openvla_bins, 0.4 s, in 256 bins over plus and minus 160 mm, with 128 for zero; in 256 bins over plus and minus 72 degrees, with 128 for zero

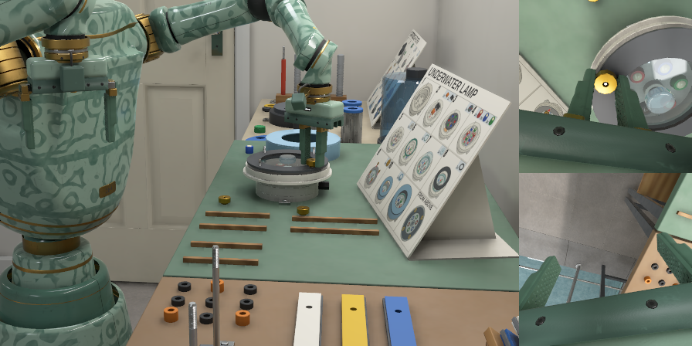R -288 -55 1192, -1 96 28, 91 -10 40, 110. L 107 -27 1567, -1 96 27, -79 -17 59, 24. Base. Camera 1319, 0 -96 -28

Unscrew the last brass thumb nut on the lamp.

128 128 128 128 128 128 255 128 128 128 128 128 127 78 128 128 128
